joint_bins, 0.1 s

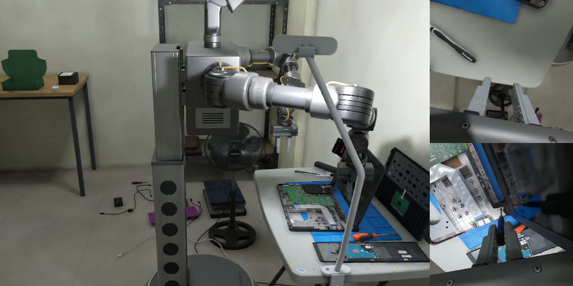R joints 91 32 -114 100 -66 -6 79, 522 -251 128, 6 -1 -100, 98 -21 6, 11. L joints 90 30 -119 128 -66 -17 97, 372 215 115, 0 0 -100, -100 -5 0, 33. Torso joints 726. Base. Camera -1 -1473 803, 4 93 -36, 100 -4 1

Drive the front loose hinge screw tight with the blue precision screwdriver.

127 127 131 122 124 133 161 1 128 128 128 128 128 128 128 77 128 128 128 128
